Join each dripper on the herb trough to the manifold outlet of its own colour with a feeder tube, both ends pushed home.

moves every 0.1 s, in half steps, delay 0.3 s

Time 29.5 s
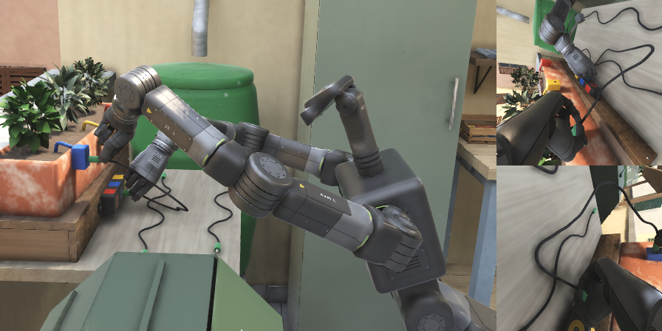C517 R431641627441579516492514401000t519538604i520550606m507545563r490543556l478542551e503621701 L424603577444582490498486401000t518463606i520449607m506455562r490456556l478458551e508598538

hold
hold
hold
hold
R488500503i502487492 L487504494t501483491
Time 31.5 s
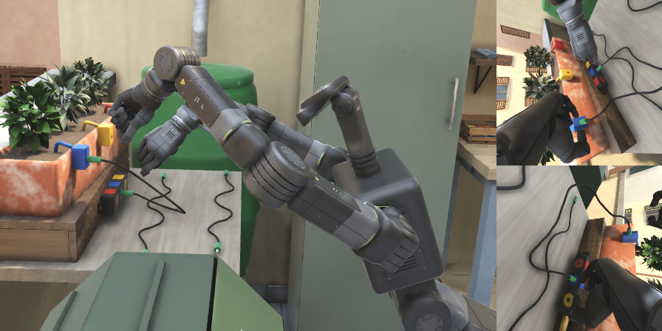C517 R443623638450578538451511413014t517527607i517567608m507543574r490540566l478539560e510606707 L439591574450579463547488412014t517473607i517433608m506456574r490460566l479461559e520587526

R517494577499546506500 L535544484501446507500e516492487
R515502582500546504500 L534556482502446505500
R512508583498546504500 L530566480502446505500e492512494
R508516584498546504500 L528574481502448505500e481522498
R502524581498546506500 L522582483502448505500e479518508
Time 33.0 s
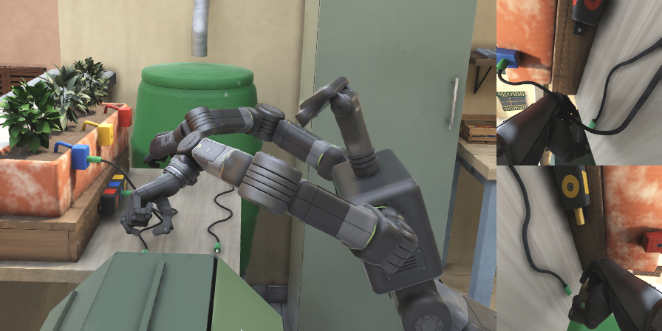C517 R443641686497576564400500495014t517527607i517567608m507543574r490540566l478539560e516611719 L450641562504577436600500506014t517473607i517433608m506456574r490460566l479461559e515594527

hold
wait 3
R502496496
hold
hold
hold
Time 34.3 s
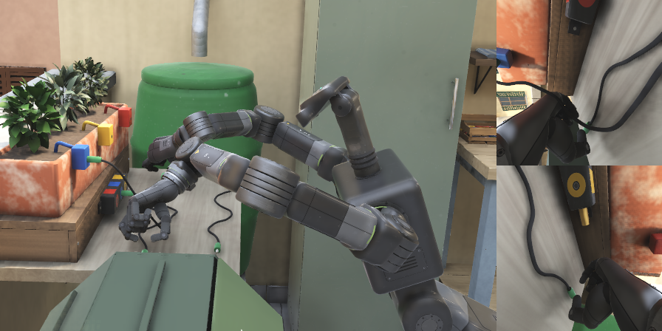C517 R443644686497576564400500494011t517528607i517565608m507543574r490540566l478539560e515613719 L450644563504577436600500506011t517471607i517435608m506456574r490460566l479461559e514596527

R503508499i501494500 L504508500i500505500
Rt499502500i500494500 L503504499t500498500i500505500
R503502499t500503500i501494500 Lt500497500i501505500
Rt500504500i501495500 L503504499498500499500t500496500i500505500
Rt500504500i501495499 Li500505500
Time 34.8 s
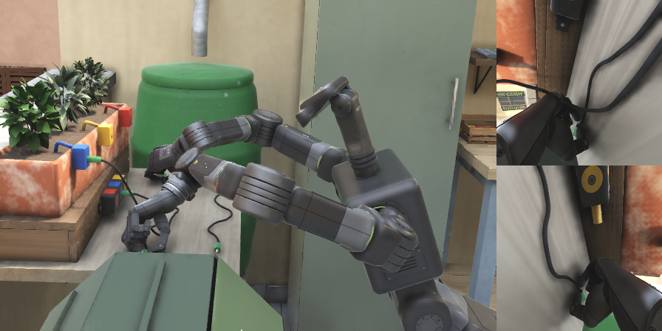C517 R443648686496576564400500494002t518533607i519556608m507543574r490540566l478539560e515615720 L450648563503577436600500506003t517467607i518442608m507456574r490460566l479461559e513598527

Rt500504500i500495499 Lt500497500i500505500
R503500499500498500500t500504499 L503502499t501497500i501505500
R503492499t500505499i501495498 L512494498t501501499i501505499
R504482500500496500500t500501499i500498499 L525484498i501505499
R507472494501486498500t501507496i502493495m500500499r500500499l500500499 L540464502500504500500t500501499i501505498e520474489
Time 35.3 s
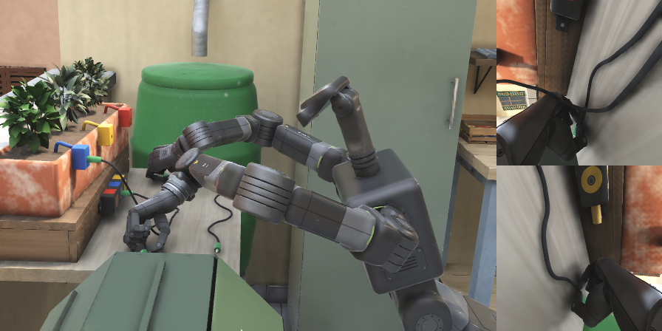C517 R442648685496577564400500494000t518537607i519552609m507543574r490540566l478539560e515615720 L450648563504577436600500506000t517464607i519446608m507456574r490460566l479461559e512598527

R509466489501476498500t501512493i502489492m500500497r500500497l501500497 L553444508500510500500t500493497i500504497m500500499r500500499
R515466480502466496500t501509495i502492494 L564426519500526500500t501488495i501507495m500500497r500500497l500500497
R518470473503458497500i500492495m500500497r500500497 L565420530500544500500t501490496i501506496
R519472465503454497500m500500497r500500497l501501497e519490517 L558416542501552498500t501491496m500500497r500500497
R520476458502456496500m500500497 L546420550501554498500i501507496m500500497r500500497l501500498e536474481
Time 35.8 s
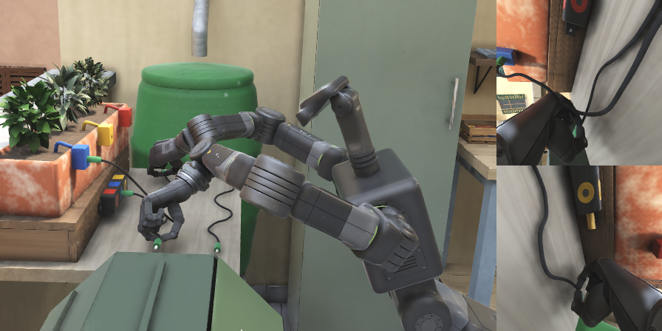C517 R444642683487576563402502478000t518537607i519552608m507543571r490540563l479539557e518613723 L460638565498577436600500497000t518464607i519449608m507456573r490460565l479461559e519592523

R520482454502456496500m500500497r500500497 L535422561501554498500m500500497l501499498
R519484450502456496500m500500497r500500497l500500498 L526424567500554500500t501489495i502508495m500500497r500500497l501499498e507492499
R518490447502456496500m500500497l500500498 L512432573501554498500t501490495m500500497r500500497l500500498e485508509
R515494445502456494500m500500497r500501497l500500498 L498440575501552498500m500500497l500500498
R512496442502454494500l500501498 L484446578503554499500t501489494i502510494m500500497r500499497l500500498
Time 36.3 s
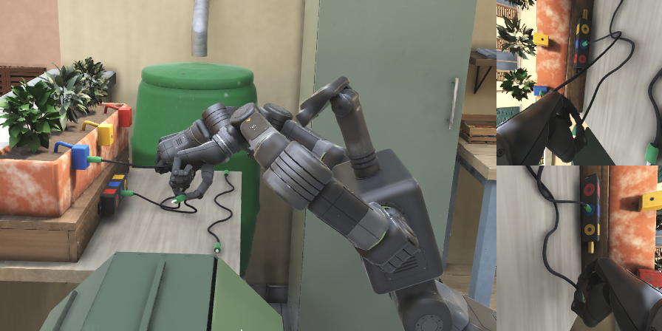C517 R448636671463575554421506438000t518537607i520552609m507544567r491540559l479540554e522612726 L470615581466577446584499446000t517464607i519449608m507456568r490460560l479460555e527586518

R507498442502456496500i500491494m500501498 L474454580503554499500t502487493i503511493m500500497l500499498
R503498442502456496500t501511494i501489493r499501499 L464462580503554499500t502485492i503512492
R499500445502456496500t500509495i500491494l500501499 L454470578502554501500t502484490i503514490m500499498r500499499l500499499
R494502447502454496500t500511494i500490493m500501499r499501499 L444478574502554501500t502482489i503515489l500499499
R489504454502456496500t501512493i502488492r500502499 L439484567500554500500r499499499
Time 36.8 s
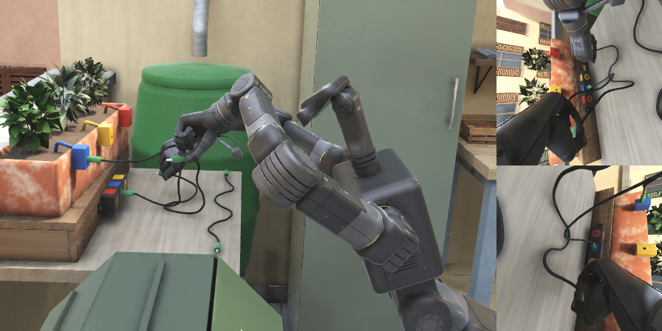C517 R449636655447576538453510413000t518537607i520552609m507544563r490542557l479541551e521613725 L463603603446578469549499413000t517463607i519449608m507456564r490459557l479459552e520588525

R483504458502456496500t501514492i502487491 L431492560500554500500r499499499e458536552
R479504463503456497500t502515491i503486490e478510480 L426498551502552501500i503515489e458536558
R478504471502460496500t502516490i503484489 L429502539502542501500r500498499e465532561
R476502479501470498500 L438504528502530501500e476522557
R475504487500482500500 L452504516501516503500e485510546
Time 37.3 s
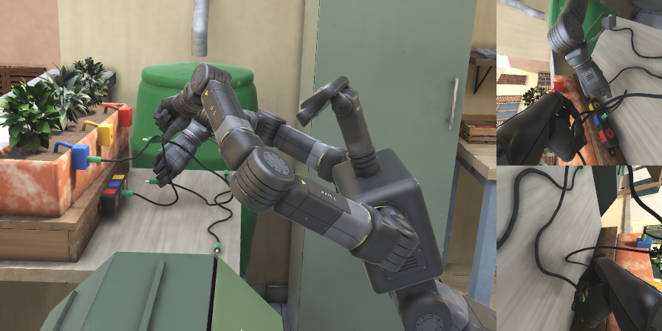C517 R445638644439577518487513402000t518537607i519552608m507545563r490543556l478542551e516616721 L447601620439579494508499400000t518463607i520449608m507455563r490458556l478458551e509596538

R475502492t502515491i503486490 L464502508
R485502496t501510494i502490493 L482502501
Rt501508496i502492495
L502498496
hold
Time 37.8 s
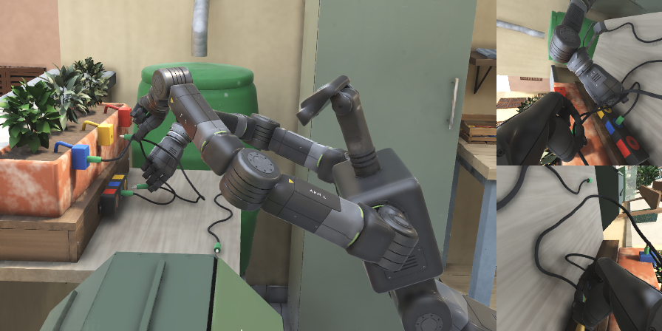C517 R439639641438578509502513401000t518537607i519552608m507545563r490543556l478542551e512618717 L434603625438579504494500400000t517463607i519449608m507455563r490457556l478458551e506599548

hold
hold
hold
hold
hold
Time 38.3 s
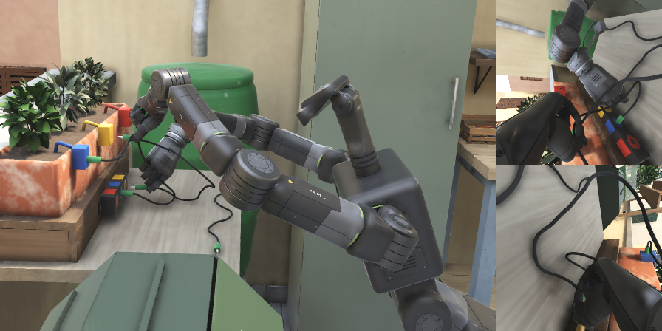C517 R438639641438578509502513401000t518537607i519552609m507545562r490543556l478542551e512618717 L434603624438579504494500400000t517463607i519449608m507455563r490457556l478458551e506599548

hold
hold
hold
R491494496501506503500 L488494502500490496500
R480492496500510504500 L475494502499480493500
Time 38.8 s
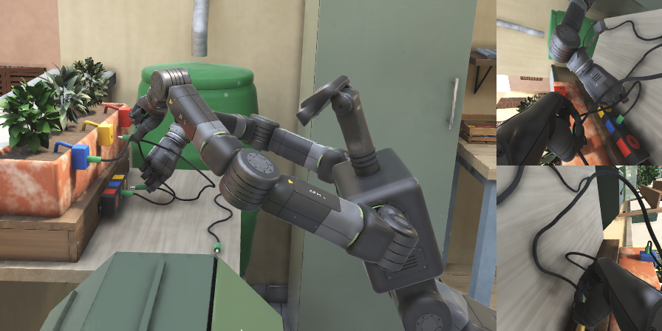C517 R438639641438578509502513401000t518537607i519552609m507545562r490543556l478542551e512618717 L434603624438579504494500400000t517463607i519449608m507455563r490457556l478458551e506599548

R479494498501508503500 L476496505500484496500
R483498499 L481498503
R486498498 L487498499500498500500
R485500500 L486500496
R481504503t501510495i502491494 L478504495
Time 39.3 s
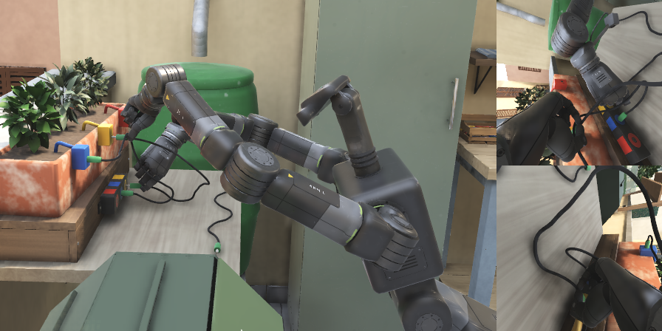C517 R434639640437577513497514401000t518537607i519552608m507545562r490543556l478542551e511617714 L429602625441581498504500400000t518463607i519449608m507455563r490457556l478458551e506597555

R477506503500502500500t501512494i502489493 L473510493
R475504502t501513493i502488492 L471510492500498500500
R472504505t502515492i503487491 L466510488
R470508504t502516491i503485490 L462512488
R467508506 L460514487500496500500
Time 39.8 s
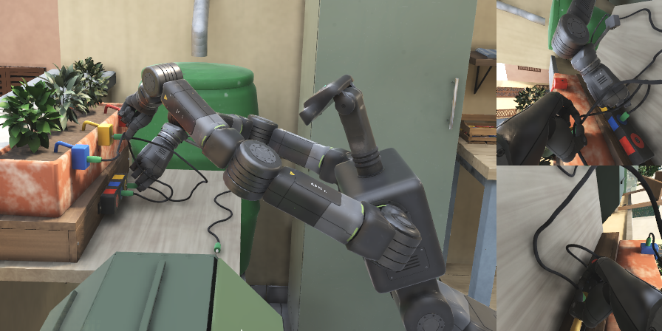C517 R432639641438577513497514401000t518537606i520552607m507545563r490543556l478542551e510618712 L428602626442581498504500400000t518464606i520449607m507455563r490457556l478458551e506598559

hold
R473508506500502500500
L461512483
hold
hold
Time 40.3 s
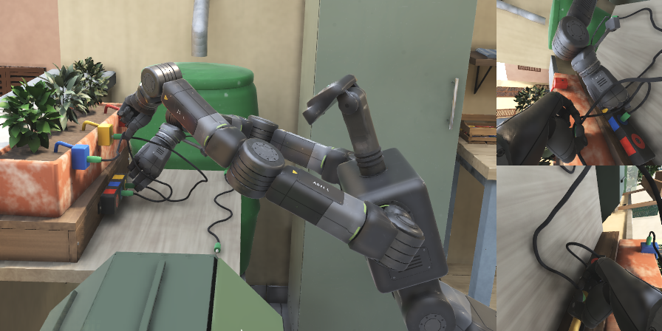C517 R431639640437577513496514401000t518537605i519551607m507545562r490543556l478542551e509619711 L428602626442581498504500400000t518464605i520450606m507455563r490457556l478458551e506598562

R476506505t502521489i504482488 L462514482t502478488i503517488
R477506503t502522488i504481487 Lt503477487i504518487
Ri504481486
L462512482
L460512481
L458512482
hold
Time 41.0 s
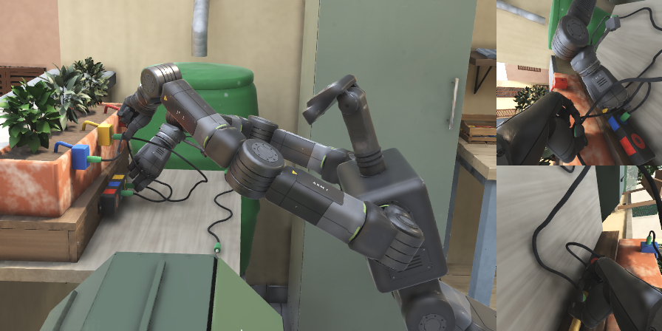C517 R431639640437577513496514401000t518537605i520552607m507545562r490543556l478542551e508619711 L428603626442581498503500400000t518464605i520450606m507455563r490457556l478458551e505598561

L458512480500496500500
hold
hold
R481504503 L468508482500496500500
R486502503 L477506483500498500500
R483504504 L472510484
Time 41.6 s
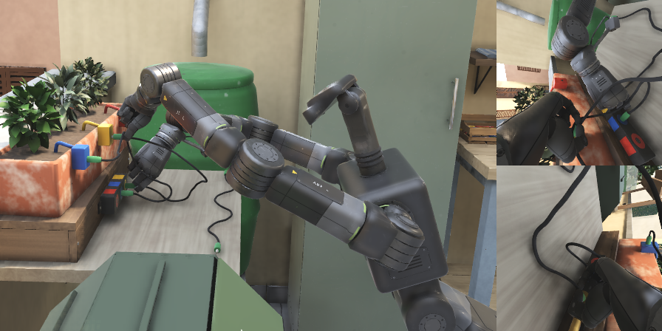C517 R431639640437577513496514401000t518537605i520552607m507545562r490543556l478542551e508619711 L428603626442581498503500400000t518464605i520450606m507455563r490457556l478458551e505598562

R479506504 L465512481501496498500
L460512481
R476506505 L457512479
hold
hold
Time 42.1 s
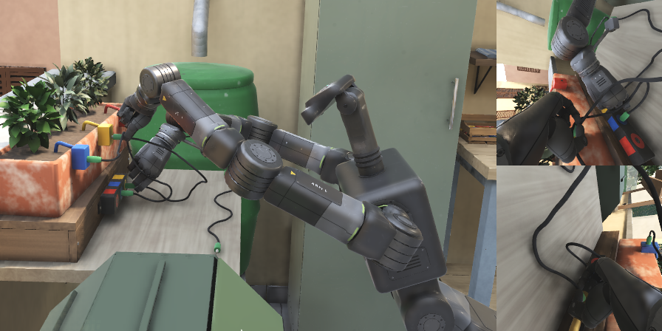C517 R431639640437577513496514401000t518537605i520552607m507545562r490543556l478542551e508619711 L428603626442582498502500400000t518464606i520450606m507455563r490457556l478458551e505598561

hold
hold
hold
R489500500t502521488i504482487 L484504491500498500500i504517488
R500496496t501512494i502491493m500499504r500499502l500500502 L498498495500500500500t501486493i502508494m500501503r500501502l501501502
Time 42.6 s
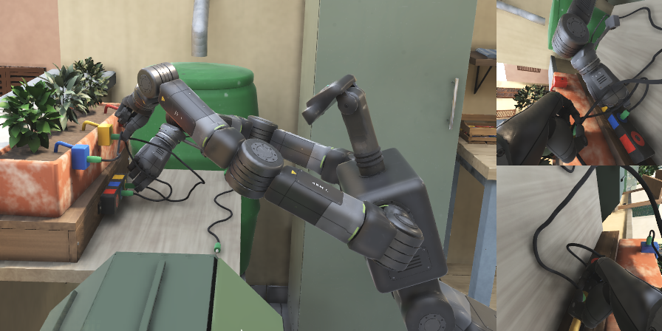C517 R431639640437577513496514401000t518537605i520552607m507545562r490543556l478542551e508619711 L427603625442581498503500400000t518464605i520450606m507455563r490457556l478458551e505599562

R504496495t500499500i499506499m500498507r500498506l501499503 L504496495t500500499i499493500m500501506r500502506l501501503
R508492497t499491502i498515501m500499506r500497509l500499506 L509494495t499509501i498484501m499501510r500504508l501502508
R512484497t499488503i498516501m499500508l500498504 L512486497t500511501i498483501r500502508
R520472498t498487503r500499505 L521472496t500512502i498483502
R534458502500502500500t499494500i499504500m500500505l500500502e511476509 L534456493500498500500t500505501i498489501m500500502r500500502e514476493
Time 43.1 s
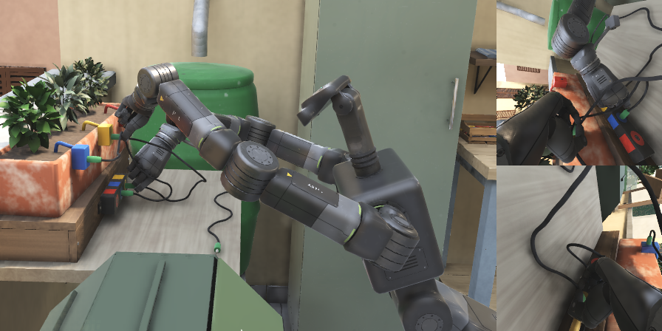C517 R431639640437577513496514401000t518536605i519557606m507543568r490541561l479541554e509618712 L427603625442581498502499400000t517465605i519445605m507457569r490459561l479459554e505598559

R543448505500506500500t500500499m500500503l500500502e518468514 L545448487499492502500t499500500i499492501r500500501l500501501e517468481
R550446515499524502500i500499500 L554452480499474502500t500498499i500498500e524460465
R554452525498544504500 L560464471499454502500t501490496i502510497m500500498r500499499l500500499
R562458537496554505500m500500499l501500501 L567480461499444502500t500499500i500502500m500500501r500500501l501500500
R567464546496556505500m500500499 L572492453499442502500i499500500m500500501r500500501l501500500
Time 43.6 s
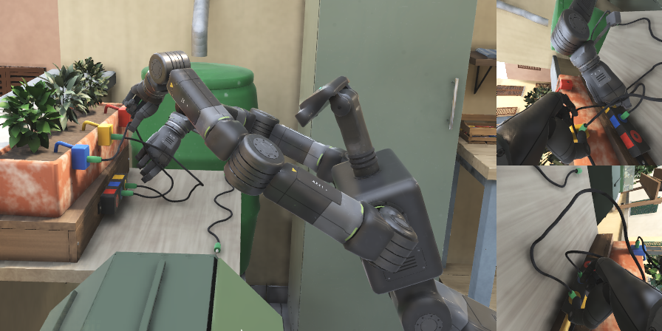C517 R441627643439576520484513402015t517526607i517568608m506544575r490540566l478540558e513611716 L437592621442581490515499401016t517474606i517428607m506457574r490460566l479461560e510591553

R573474557497556503500 L580508445497442501500t500494499i500505499m500500499r500500499l500500499
R576480565497556503500l500499501 L585524438497442501500t500502501i500501501m500500501r499500500l500500501
R581488576497556503500 L590540432497442501500t500496498i501506498m500500499r500500499l500500499e528486451
R583494581497556503500 L592552428499444502500t500506501i500498501m500500501r500500501l500500501e508508456
R582504587498556504500 L592564426499444502500e507512459
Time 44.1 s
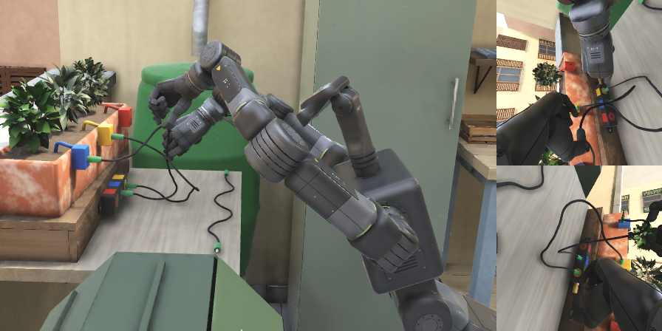C517 R458620657450575543442509419014t517527607i517567608m506544574r490540566l479540559e524603724 L455592609451579463558498419006t518467605i518435606m506457573r490460565l479461559e520580539

R580514588498556504500 L587576424498444499500
R573524588497556503500e542508533 L579582427498446499500e517496475
R567530587497556503500e540512533 L574592429498444499500e516494483
R557542581497556501500e528518525 L563600434497442501500e502502494
R542552570497556501500e516524518 L549606442498444499500e486512507
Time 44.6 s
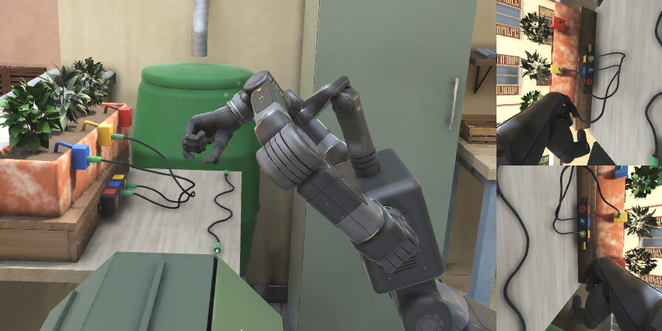C517 R481623682476575561408502461014t517526607i517567608m506544574r490540566l479539560e537603734 L480612587475578442592500461013t517473606i518433607m506457574r490460566l479461560e525581528

R521556553497546501500 L527598457498454499500e487504514
R505554535500534500500 L511582470498468499500e488502519
R496546520500520500500 L499560482498482499500e486506513
R492536508 L493544491
R493520501 L494524498
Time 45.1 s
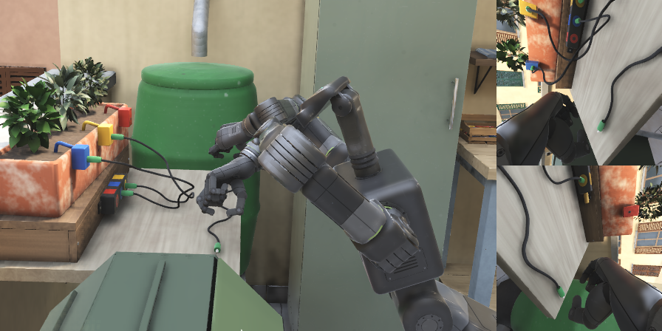C517 R489635697498577564400500498014t517526607i517567608m506544574r490540566l479539560e541608739 L489635576498577436600501498013t517473606i518433607m506457574r490460566l479461560e524581529

L498508499
hold
hold
R501514498500498500500t500505500i500495500 L503514499t500495500i500504501
R501528498500496500500 L501528498
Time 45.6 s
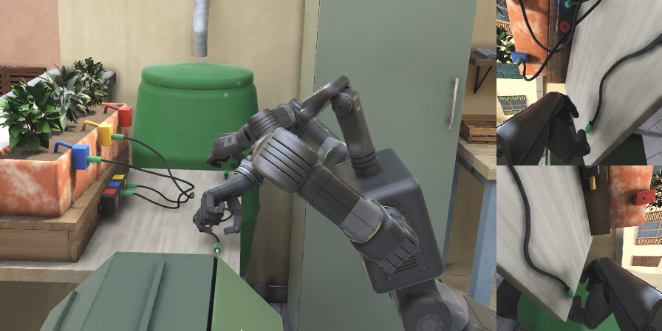C517 R487641698501577564400500501014t517526607i517567608m506544574r490540566l479539560e541611739 L488641575500576435600500501013t517473606i518433607m506457574r490460566l479461560e522583530

R501532498 L500532500i500505500
R501526498i501495500 L502526501i501505500
R503518497t500501500i500495500 L503518499t500499500i501505500
R503510497t500502500 L502510496t500498500i501505500
Rt500503500i500495500 L502504496t500497500i500505500
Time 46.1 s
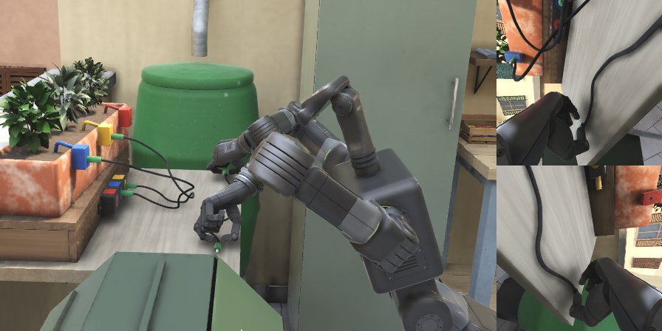C517 R487647698500577564400500499006t517532607i518561608m506543574r490540566l479539560e541613740 L488648575500576435600500501005t518468606i518439608m506457574r490460566l479461560e519586531

R501500498t501503500i501495500 Lt500497500i500505500
Rt501503500i501495500 Lt500497500i500505500
Rt501503500i501495500 Lt500497500i500505500
R503502499t500503500i500495500 Lt500497500i501505500
R503500499t500503500i500495500 L503502497t500497500
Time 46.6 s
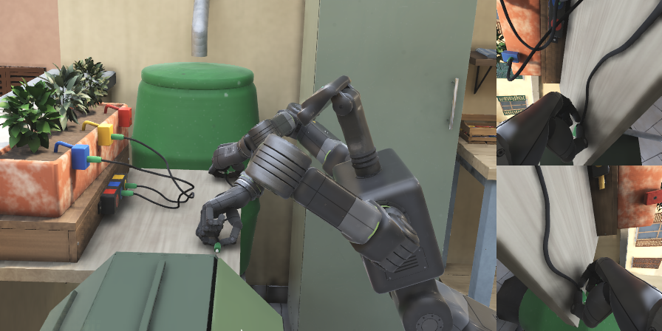C517 R487648698499577564400500499000t518535607i519555608m506543574r490540566l479539560e540614740 L488648575500576436600501501000t517465606i519445608m506457574r490460566l479461560e518586531

R498492499t500503499i501495499 L503490497t500497500i500505500
R494480498t500504500i501495499 L505476498t500496500i500505499
R484464491502492501500t500505499i501495498 L504450502500506500500t500495499i501505498
R476450485503484499500t500504497 L503430508499514497500t500498498i500502498e528472490
R466442479502472496500t501510493i502490493m500500497r500500498l500501498 L500416515497530497500t501493495i502507495m500500499r500500499l500500499e533472484
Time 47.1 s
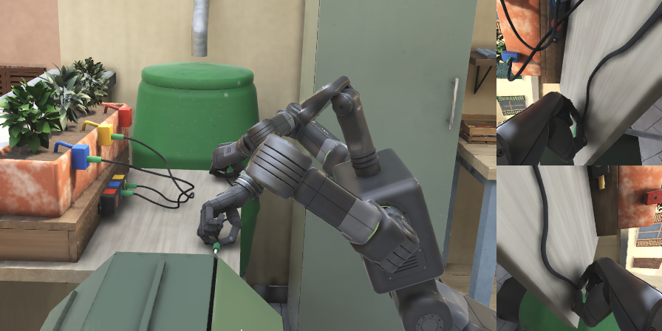C517 R486647698500577564400500499000t518537607i519552609m506543574r490540566l479539560e540614740 L488646575500576436600500501000t517463608i519447609m506457574r490460566l479461560e519586530

R456440470502462496500t502516490i503485489r500500497l501500497 L496410524496544494500t501489493i502511493m500500497r500500497l501500497e533478479
R448438465502456496500t502518489i504484488m500500497l501501497 L491412531494550493500t501491495i502509495e526486481
R445438461503454497500m500500497r500500497l501501497 L489420537492552492500t501490495i501509495m500500497r500500497e516492487
R443438460503454497500m500500497r500500497 L483432540494552493500t501489494i501510493m500500497r500500497l501500497e508498492
R444440459501454498500m500500497l500500498 L477440544495552491500t502487492i503512492m500500497e499502497
